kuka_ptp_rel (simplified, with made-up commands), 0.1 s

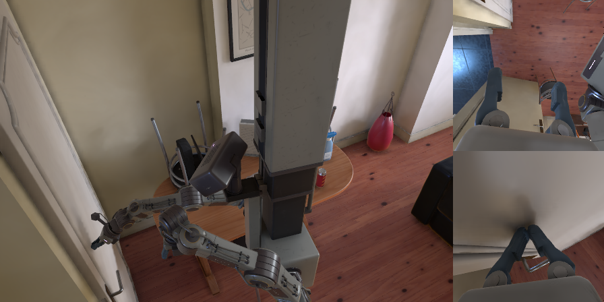R joints 115 -7 -26 45 -22 -13 40, 691 -217 1231, 80 5 -59, -12 -96 -24, 0. L joints 162 3 32 56 -31 -106 147, 354 75 1490, 5 -10 -99, -100 3 -5, 72. Torso joints 636. Base. Camera 302 674 2388, -14 -74 -66, -97 24 -6

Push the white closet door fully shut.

R: PTP_REL {A1 4.54, A2 -2.04, A3 -0.48, A4 9.00, A5 -1.12, A6 4.05, A7 -1.27}
R: GRIP(40.0)
